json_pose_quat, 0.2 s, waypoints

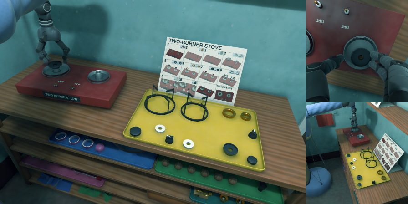R 801 243 154, -1 0 -100, -29 96 0, 73, tips 0 -48 176, 15 47 178, -15 47 178. Base. Camera 14 -562 677, 75 24 -61, 33 -94 5
{"arm": {"position": [0.801, 0.243, 0.154], "rotation": [0.003, 0.147, -0.989, -0.002], "gripper": 0.073, "thumb": [0.000, -0.048, 0.176], "index": [0.015, 0.047, 0.178], "middle": [-0.015, 0.047, 0.178]}, "base": [0.000, 0.000, 0.000]}

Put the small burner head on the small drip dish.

{"arm": {"position": [0.784, 0.138, 0.164], "rotation": [0.002, 0.143, -0.990, 0.000], "gripper": 0.061, "thumb": [0.000, -0.043, 0.176], "index": [0.015, 0.042, 0.178], "middle": [-0.015, 0.043, 0.178]}, "base": [0.000, 0.000, 0.001]}
